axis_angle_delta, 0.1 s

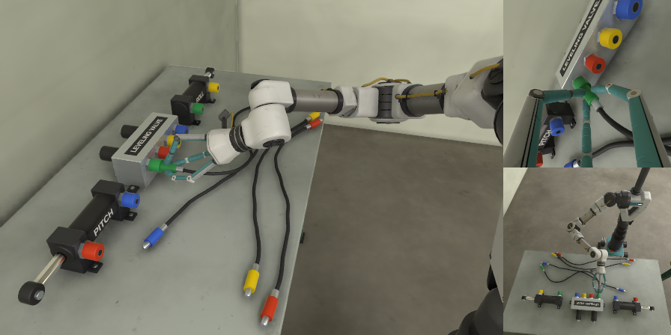R 718 -247 61, 86 0 -51, -51 0 -86, 14, tips 0 -9 195, 14 7 198, -14 6 198. Base. Camera 340 445 644, 19 -77 -61, -97 -24 0

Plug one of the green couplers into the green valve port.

position: -0.5 0.0 -0.3; rotation: 0.26 0.96 -0.09 0.1; gripper: 3.9; thumb: 0.0 2.4 -1.0; index: -4.2 -2.1 -2.2; middle: 4.1 -2.2 -2.2
base: 0.0 0.0 0.0
